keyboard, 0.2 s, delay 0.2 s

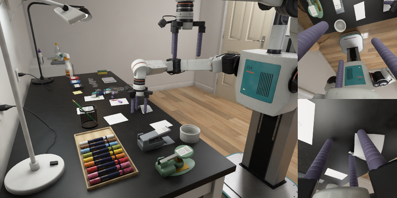R -62 473 1036, -6 100 -8, -26 6 96, 69. L 136 115 809, 0 100 0, -44 0 90, 116. Camera 488, 0 36 93, 100 0 0

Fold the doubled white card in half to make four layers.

R> d2 r6 w2 i1 l1 x19
